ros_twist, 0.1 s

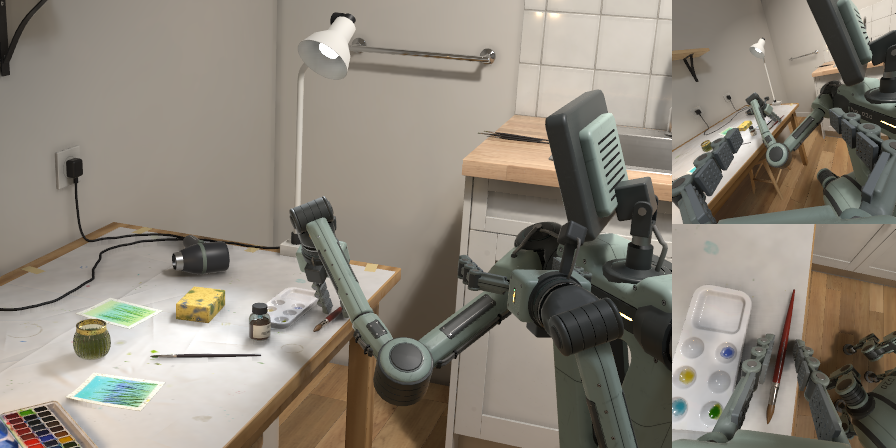R 338 -498 23, -37 -33 -87, -67 74 0, 29. L 364 91 310, -24 -97 -7, -97 25 -5, 116. Camera 1093 1135 752, -40 -87 -30, -91 41 3

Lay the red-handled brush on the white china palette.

right_twist: {linear: {x: 0.000, y: 0.000, z: 0.000}, angular: {x: 0.00, y: 0.00, z: 0.00}}
right_gripper: {position: 0.000}
left_twist: {linear: {x: 0.000, y: 0.000, z: 0.000}, angular: {x: 0.00, y: 0.00, z: 0.00}}
left_gripper: {position: 0.116}
